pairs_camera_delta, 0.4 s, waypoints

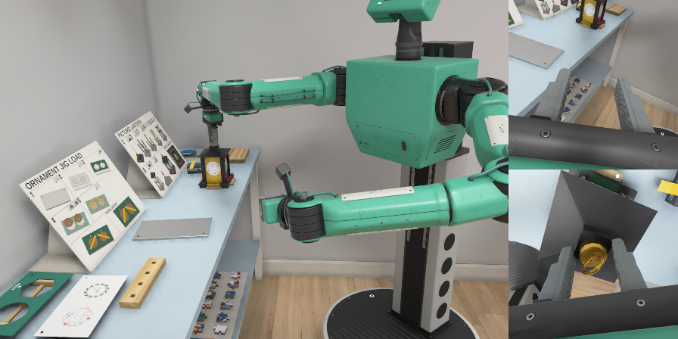R -165 -114 1731, 5 94 34, -40 -29 87, 39. L 46 71 1018, -26 -11 96, 96 -14 25, 47. Base. Camera 637, -5 -94 -33

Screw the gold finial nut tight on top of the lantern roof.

R: position x=+0 y=+0 z=+0 rotation rx=+0.0 ry=+0.5 rz=+0.1 grip=-39 | L: position x=+0 y=+0 z=+0 | base forward=+0 left=+0 turn_left=+0.0
